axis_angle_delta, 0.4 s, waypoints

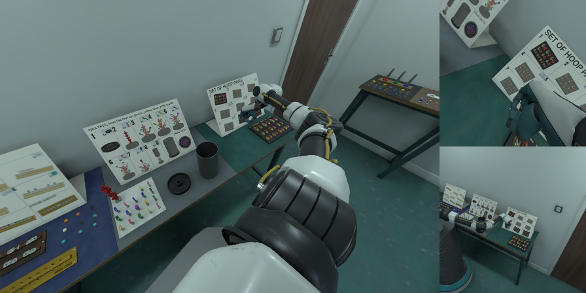R 379 -684 130, -7 0 -100, 99 8 -7, 0, tips 17 38 107, 19 53 108, 7 44 67, -10 42 60, -21 41 54. Base. Head -48 47. Camera 47 -67 664, 45 -51 -74, -75 -66 0

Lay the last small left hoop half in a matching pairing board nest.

position: 2.0 -2.3 -0.3; rotation: 0.00 0.08 -1.00 18.4; gripper: 0.0; thumb: 0.2 0.4 -0.2; index: 0.1 -0.4 -0.2; middle: 0.0 0.0 0.0; ring: 0.0 0.0 0.0; little: 0.1 0.0 -0.1
base: 0.0 0.0 0.0
